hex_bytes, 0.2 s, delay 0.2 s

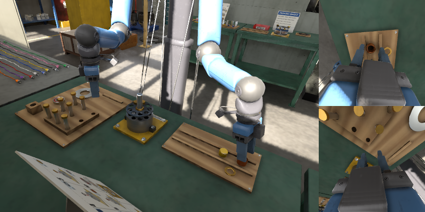R -241 401 693, 0 100 0, -26 0 97, 34. L 311 466 447, 17 97 -19, -74 0 -67, 44. Base. Camera 516, 3 55 83, 100 -5 0

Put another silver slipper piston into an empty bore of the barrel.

8FB8A28327EB7F0731A4980080080080080080085E800800800
